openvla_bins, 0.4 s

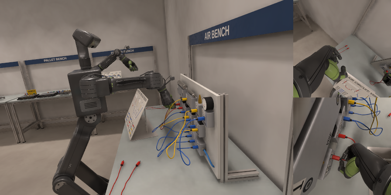R 205 62 1253, 59 58 57, 1 70 -71, 0, tips 18 37 106, 19 57 107, 6 43 75, -10 40 66, -21 39 59. L -96 -241 1538, 49 79 -38, -51 -9 -85, 14, tips 17 -27 106, 17 -67 108, 7 -44 74, -10 -41 65, -21 -39 60. Base. Camera 554, -11 -96 -25

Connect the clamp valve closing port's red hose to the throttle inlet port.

126 128 128 128 128 128 0 128 128 128 128 128 128 128 128 128 128 128 128 128 128 128 128 128 128 128 128 128 37 128 128 128 128 128 128 128 128 128 128 128 128 128 128 128 128 128 128
